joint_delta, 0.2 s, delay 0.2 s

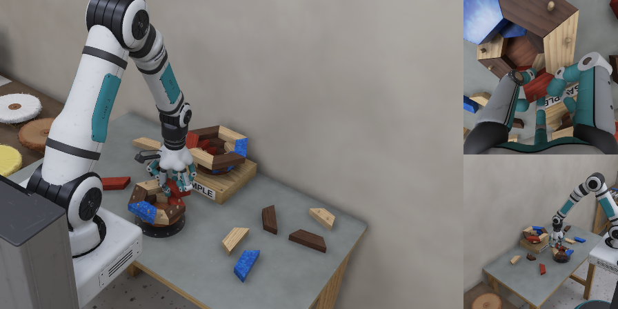R joints -7 29 121 0 30 10, 500 57 91, 1 0 -100, 100 -5 1, 45, tips 0 -26 152, 26 -8 108, 19 27 150, -19 27 150, -25 -9 108. Torso joints 756. Base. Camera -457 -633 1048, 72 38 -58, 52 -85 8

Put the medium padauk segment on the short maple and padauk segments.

R500501500500498500507t500497500i500500500m502503500r498503500l500500500 B500500500
